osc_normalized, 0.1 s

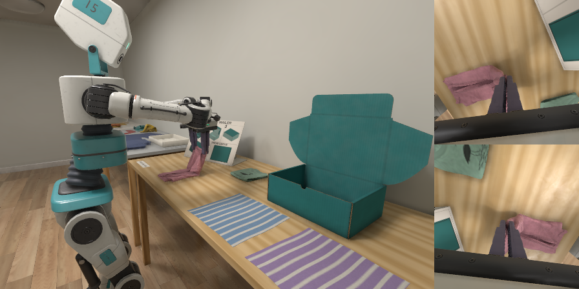R 534 -34 133, 5 10 -99, -99 -12 -6, 7. L 531 86 134, 5 -11 -99, 100 -8 6, 4. Base. Camera -30 -1043 405, 53 83 -20, 84 -54 0

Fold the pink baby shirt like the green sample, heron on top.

[0.042, 0.003, -0.030, 0.000, 0.000, 0.000, 0.89, 0.043, -0.003, -0.029, 0.003, -0.003, -0.002, 1.00, 0.000, 0.000, 0.000]
